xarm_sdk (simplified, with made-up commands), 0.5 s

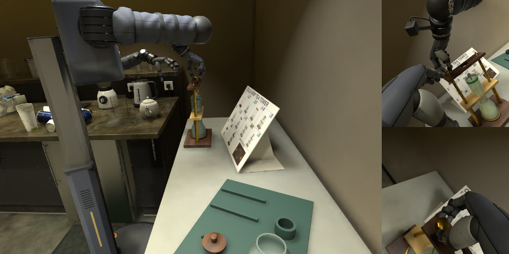R 512 115 1180, 0 0 -100, 99 -11 0, 16, tips 15 32 124, 24 64 125, 6 62 124, -10 43 56, -22 42 51. L 405 256 1190, 20 -52 -83, -53 65 -54, 96, tips 15 12 123, 21 -106 124, 4 -106 125, -13 -107 122, -28 -104 102. Camera 27 -992 1383, 34 86 -37, 92 -39 -7
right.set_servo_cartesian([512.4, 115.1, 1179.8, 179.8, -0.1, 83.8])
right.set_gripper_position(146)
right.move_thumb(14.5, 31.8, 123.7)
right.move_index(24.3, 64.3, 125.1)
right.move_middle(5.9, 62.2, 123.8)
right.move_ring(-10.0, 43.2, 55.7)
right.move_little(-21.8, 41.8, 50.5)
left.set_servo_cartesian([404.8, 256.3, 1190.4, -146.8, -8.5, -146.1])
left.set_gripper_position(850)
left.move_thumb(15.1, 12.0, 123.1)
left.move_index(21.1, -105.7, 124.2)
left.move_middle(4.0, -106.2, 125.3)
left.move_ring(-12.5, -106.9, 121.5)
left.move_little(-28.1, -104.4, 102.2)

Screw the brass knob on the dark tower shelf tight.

right.set_servo_cartesian([512.0, 116.1, 1179.8, 179.8, -0.1, 94.3])
right.set_gripper_position(208)
right.move_thumb(13.3, 28.4, 124.0)
right.move_index(25.2, 68.3, 125.4)
right.move_middle(5.9, 67.3, 124.0)
right.move_ring(-10.1, 43.5, 55.5)
right.move_little(-21.4, 41.9, 50.5)
left.set_servo_cartesian([405.2, 256.2, 1190.6, -146.8, -8.5, -146.1])
